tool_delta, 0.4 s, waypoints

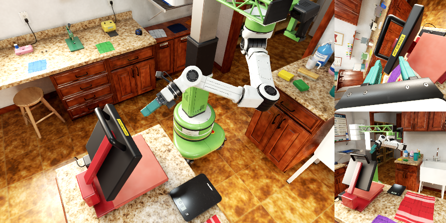R -84 625 574, -79 45 -42, 6 73 68, 48. Camera 2006, 0 74 68, 100 0 0

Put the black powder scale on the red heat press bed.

R406548435509517445500
